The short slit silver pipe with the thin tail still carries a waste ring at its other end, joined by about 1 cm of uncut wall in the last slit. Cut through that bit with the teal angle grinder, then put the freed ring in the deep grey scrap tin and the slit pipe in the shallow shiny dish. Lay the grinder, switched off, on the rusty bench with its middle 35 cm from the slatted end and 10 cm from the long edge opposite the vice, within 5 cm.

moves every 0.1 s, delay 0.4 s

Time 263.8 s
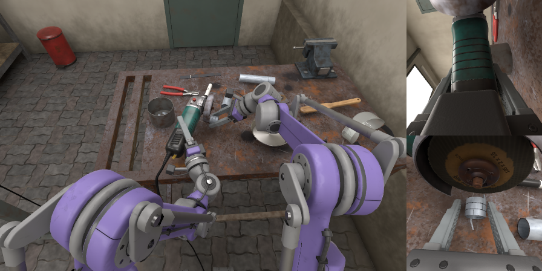C553 R507662390434572521527497596046e544570286 L478642370464498593494600500060e472566270

hold
hold
hold
hold
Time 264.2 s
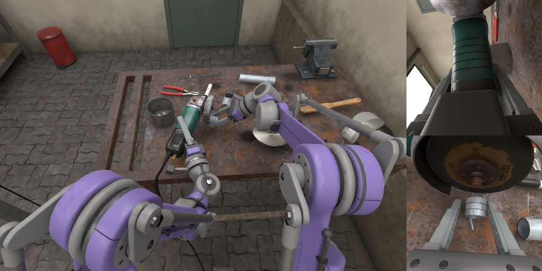C553 R507662390434572521527497596046e544570286 L478642370464497593494600500060e472565270

hold
hold
hold
hold
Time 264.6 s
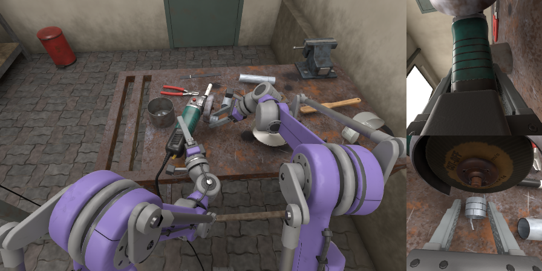C553 R507662390434572521527497596046e544570286 L478642370464497593494600500060e472565270

hold
hold
hold
hold
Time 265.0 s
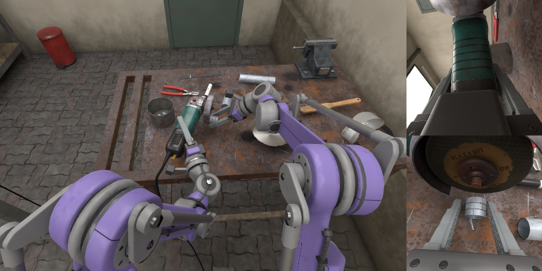C553 R507662390434572521527497596046e544570286 L478642370464497593494600500060e472566270

hold
hold
hold
R500500500504500499500
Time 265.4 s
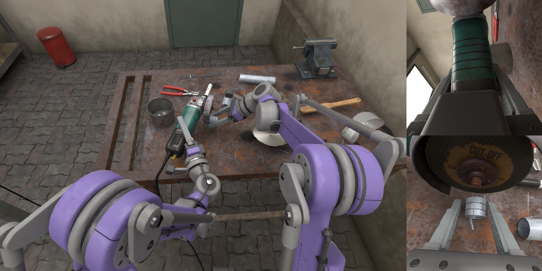C553 R507662390434572521527497596046e544570286 L478642370464497593494600500060e472566270

R500501502507500498460
R500501501506500499460
R500500500502500500460
R500500499500500500490
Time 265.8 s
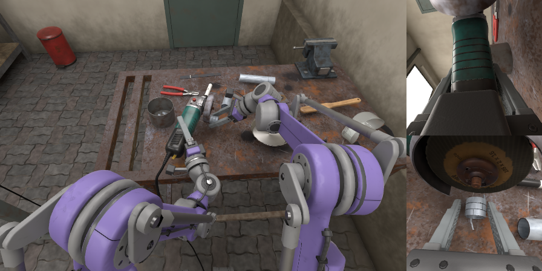C553 R507662391434572523527495596046e544570285 L478642370464498593494600500060e472566270

R500500499500500500490
R500500499500500500490
R500500499499500500500
R500500499494500502500
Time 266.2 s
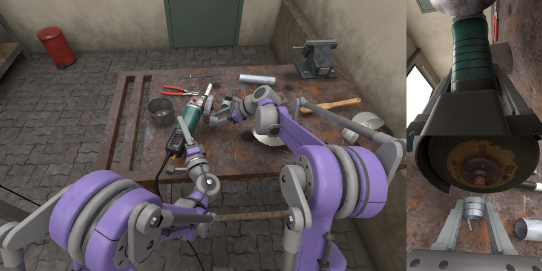C553 R507662391435571526527490596035e544569284 L478642370464497593494600500060e472566270

R500500499489500503500
R500502500491500502500
R500503500
R500505499
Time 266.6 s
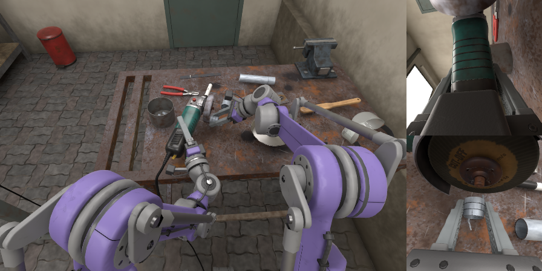C553 R507662391435572525527492596035e544569284 L478642370464497593494600500060e472566270

R500507499
hold
hold
hold
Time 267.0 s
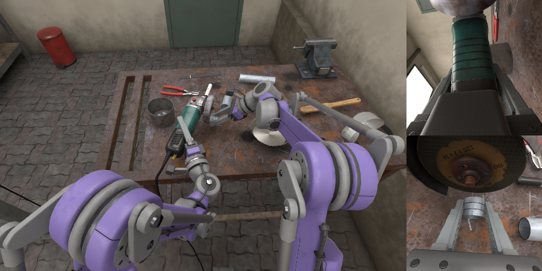C554 R513665391433572518527502596035e550575288 L484645370463497593494600500060e477569270

hold
hold
hold
hold
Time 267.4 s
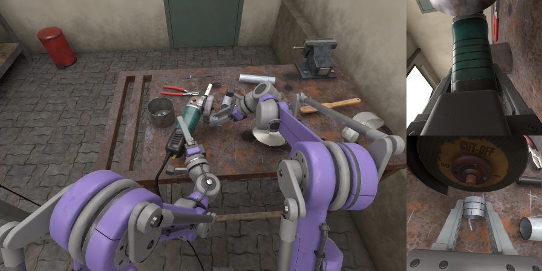C553 R507662391432571518528502596035e545572288 L478642370464497593494600500060e472566270

hold
hold
hold
hold
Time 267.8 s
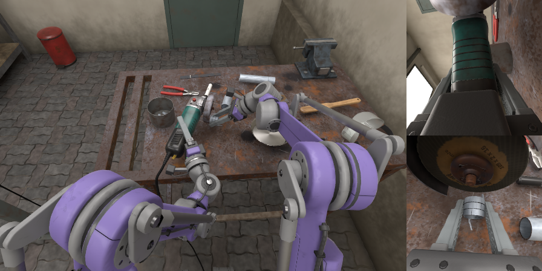C553 R507662391432571518528502596035e545572288 L478641370464497593494600500060e472566270

hold
hold
hold
hold
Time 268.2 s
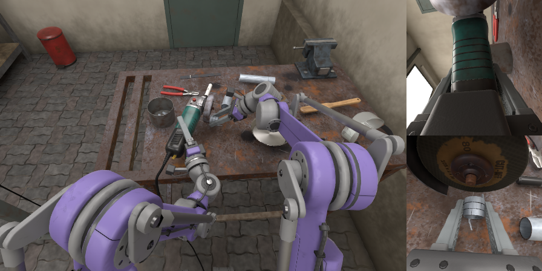C553 R507662391432571518528502596035e545572288 L478641370464497593494600500060e472566270

hold
L503498499502498499500
L507499497502497499500
L510500497501497499500
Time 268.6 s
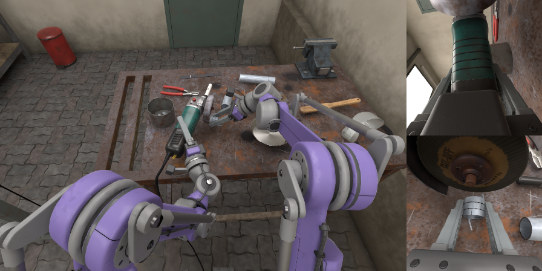C553 R507662391432571518528502596035e545572288 L478641370464497593494600500060e472566270

L509501498501497499500
L505501499
L502501500
L499501500
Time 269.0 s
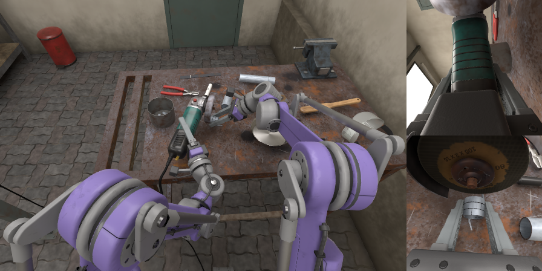C553 R507662391432571518528502596035e545572288 L481642369460497592494600500060e474567271

L499501501
L500500501501501499500
hold
L500498499501501499500
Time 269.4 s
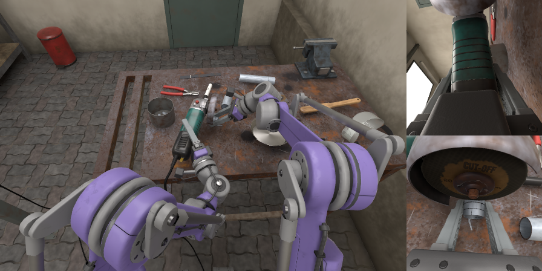C553 R507662391432571518528502596036e545572288 L482644369459497591494600500060e476568272

L501498500501502499500
hold
hold
R500505502 L500498500501501500500
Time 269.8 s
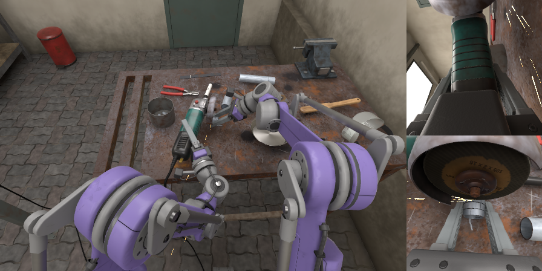C553 R507662391432571518527502596036e545572288 L482644369459497591495600501060e476568273

L500497500
L499493500
L499490500
L497490501
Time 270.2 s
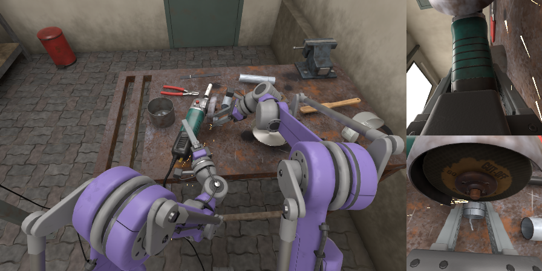C553 R507663391432572517527502596035e545572288 L482644369460497592495600501060e476568273

L496493501
L496495501
hold
hold
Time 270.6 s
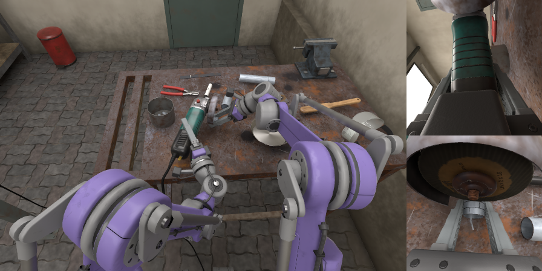C553 R507663391432572517527502596035e545572288 L482642369461498592494600500060e474567271

hold
hold
hold
L500498501
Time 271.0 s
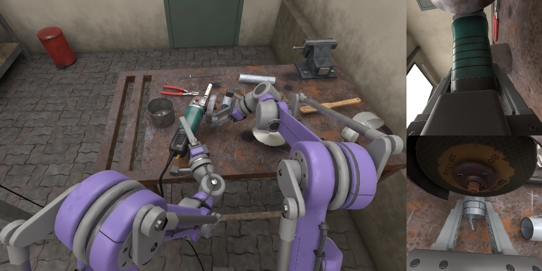C553 R507663391432572517527502596035e545572288 L480641369461497592494600500060e473566270

hold
hold
hold
hold
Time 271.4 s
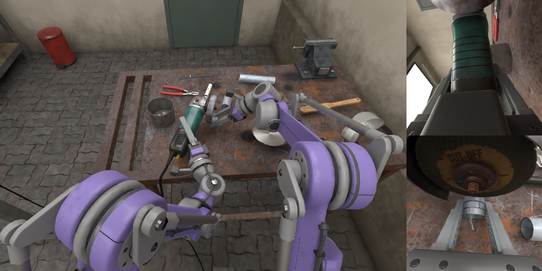C553 R507663391432572518527502596035e545572288 L480641369461497592494600500060e473566270

hold
hold
hold
hold
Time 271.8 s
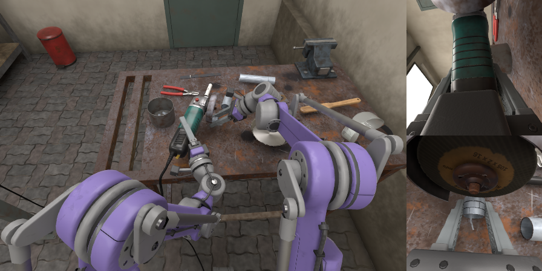C553 R507663391432572518527502596035e545572288 L480641370461497592494600500060e473566270

hold
hold
hold
hold
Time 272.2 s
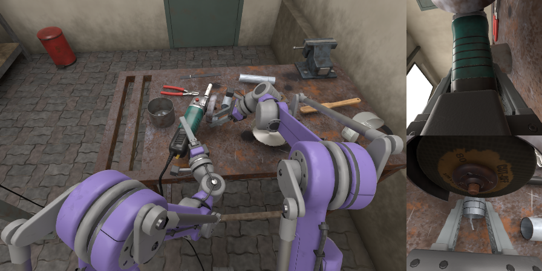C553 R507663391432572518527502596035e545572288 L480641370461497592494600500060e473566270

hold
hold
hold
hold
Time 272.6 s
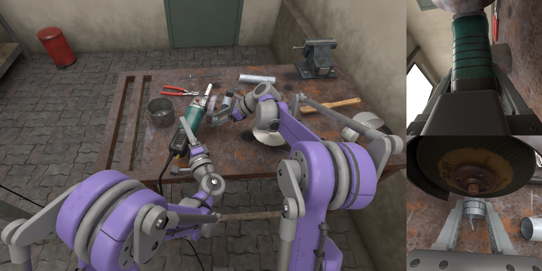C553 R507663391432572518527502596035e545572288 L480641370461497592494600500060e473566270

hold
hold
hold
hold
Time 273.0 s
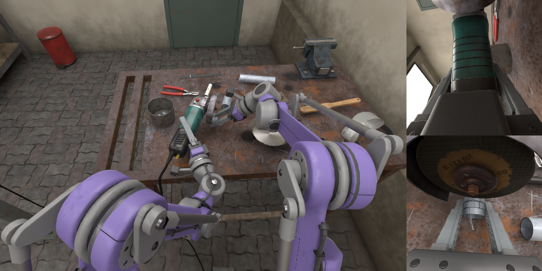C553 R507663391432572518527502596035e545572288 L480641370461497592494600500060e473566270

hold
hold
hold
hold
